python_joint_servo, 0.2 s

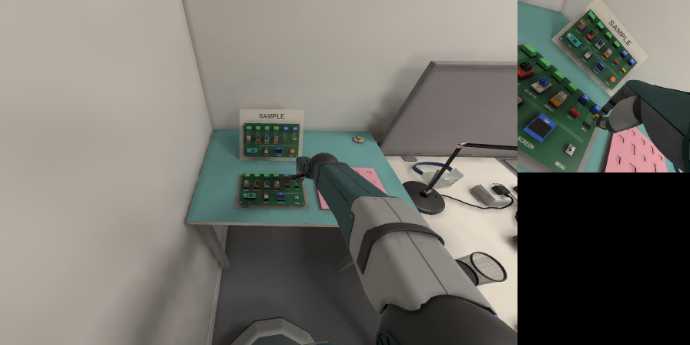R joints -81 32 87 21 -2, 150 659 68, 3 5 -100, 14 99 5, 0, tips 15 39 125, 16 55 126, 7 45 65. Torso joints 477. Base. Head 83 49. Camera -52 250 605, 7 65 -76, 99 -11 0
arm.servo_j([-1.413, 0.559, 1.512, 0.373, -0.028])
arm.gripper.move(0.000)
arm.move_thumb(0.015, 0.039, 0.125)
arm.move_index(0.016, 0.055, 0.126)
arm.move_middle(0.007, 0.045, 0.065)
torso.move(0.477)
base.move(0.000, 0.000, 0.000)
head.move(1.457, 0.861)

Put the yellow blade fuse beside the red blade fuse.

arm.servo_j([-1.413, 0.560, 1.512, 0.373, -0.027])
arm.move_thumb(0.016, 0.047, 0.122)
arm.move_index(0.017, 0.048, 0.123)
arm.move_middle(0.007, 0.045, 0.064)
base.move(0.001, 0.000, 0.000)
head.move(1.458, 0.862)
